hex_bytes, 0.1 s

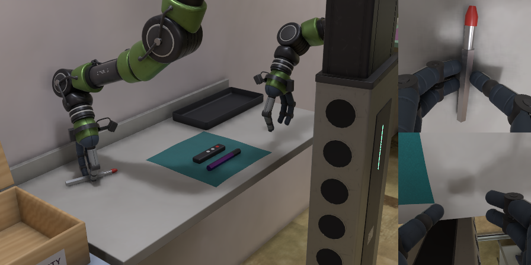R 203 573 1381, 0 100 0, 66 0 75, 46, tips 0 -32 146, 12 31 146, -12 31 146. L -299 625 1203, 0 100 0, 49 0 -87, 9, tips 0 14 145, 12 -12 146, -12 -12 146. Base. Camera 642, -1 40 92, 100 3 0

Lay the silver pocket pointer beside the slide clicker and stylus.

800800800800800800A1D8008008008008008008008008007FE8017B2800800800FFF800800800800800800800800800800800800
